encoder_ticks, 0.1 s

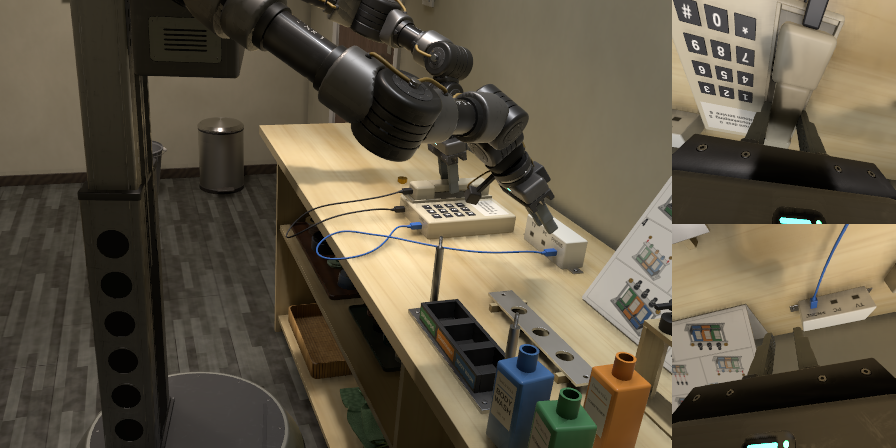R joints 58 33 -72 80 -42 -39 96, 692 -226 125, 60 12 -79, -19 98 0, 27. L joints 71 10 -95 66 -69 -25 154, 599 116 72, 21 4 -98, -20 98 0, 35. Torso joints 840. Base. Camera 185 -1371 615, 10 91 -40, 100 -8 5
2706,2423,1231,2955,1575,1609,3141,27,2854,2165,968,2801,1260,1765,3805,35,840,0,0,2048

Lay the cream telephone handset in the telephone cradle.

2706,2423,1232,2954,1575,1609,3141,27,2852,2166,967,2801,1262,1764,3805,56,839,0,0,2048
